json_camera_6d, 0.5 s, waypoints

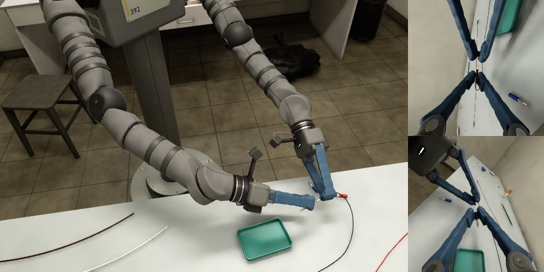R 249 160 753, 96 21 17, 18 -2 -98, 8. L 304 143 766, 19 88 -44, -1 45 89, 3. Camera 740, -8 -70 -71
{"right": {"position": [0.249, 0.160, 0.753], "rotation": [0.199, -0.978, 0.058, 0.180, -0.022, -0.983], "gripper": 0.008}, "left": {"position": [0.304, 0.143, 0.766], "rotation": [-0.982, 0.163, -0.093, -0.010, 0.449, 0.894], "gripper": 0.003}}

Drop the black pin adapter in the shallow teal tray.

{"right": {"position": [0.238, 0.165, 0.751], "rotation": [0.232, -0.973, -0.010, 0.184, 0.054, -0.981], "gripper": 0.000}, "left": {"position": [0.302, 0.146, 0.769], "rotation": [-0.982, 0.176, -0.062, 0.016, 0.413, 0.911], "gripper": 0.000}}
